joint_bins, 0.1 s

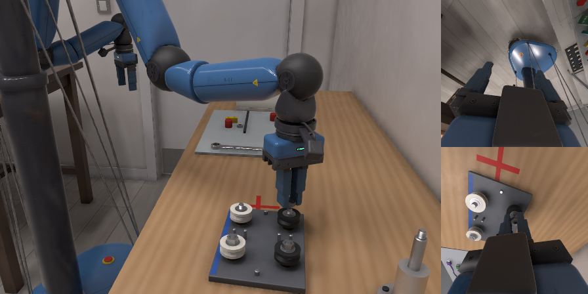R joints 78 25 76 0 -102 -152, 188 -711 74, 0 0 -100, 96 -28 0, 16. L joints 10 -24 134 0 -111 -10, 276 250 87, 0 0 -100, 0 -100 0, 94. Torso joints 777. Base. Camera -268 -1132 427, 54 75 -38, 81 -58 0

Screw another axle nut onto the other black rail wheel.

128 128 127 128 129 128 0 128 128 128 128 128 128 255 128 128 128 128
